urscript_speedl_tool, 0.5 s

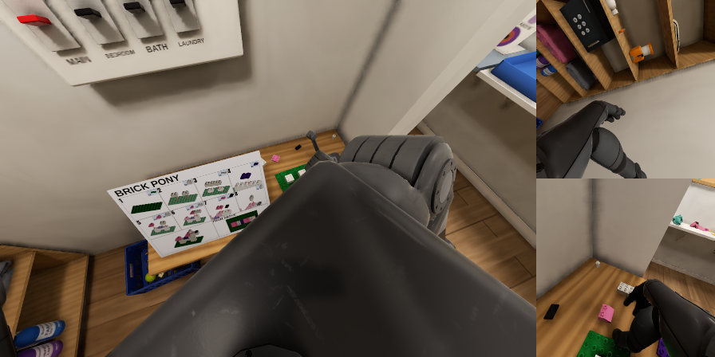R 225 628 403, -13 93 35, 94 0 34, 28, tips 15 17 124, 16 77 125, 7 44 74, -10 40 66, -22 40 58. L -633 308 78, -52 -14 84, 81 -40 44, 96, tips 15 12 123, 21 -106 124, 4 -106 125, -13 -107 122, -28 -104 102. Base. Head -44 62. Camera 1437, 0 88 47, 100 0 0

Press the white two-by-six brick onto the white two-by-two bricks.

speedl(in_tool([-0.017, 0.182, 0.000, -0.01, -0.02, 0.04]), a=5) # right
rq_move(180) # right
set_thumb([0.000, 0.000, 0.000]) # right
set_index([0.000, 0.000, 0.000]) # right
set_middle([0.000, 0.000, 0.000]) # right
set_ring([0.000, 0.000, 0.000]) # right
set_little([0.001, -0.002, 0.002]) # right
speedl(in_tool([0.000, 0.001, 0.000, 0.00, 0.00, 0.00]), a=5) # left
rq_move(0) # left
set_thumb([0.000, 0.000, 0.000]) # left
set_index([0.000, 0.000, 0.000]) # left
set_middle([0.000, 0.000, 0.000]) # left
set_ring([0.000, 0.000, 0.000]) # left
set_little([0.000, 0.000, 0.000]) # left
set_base([0.000, 0.000, 0.000])
set_head([0.00, 0.00])
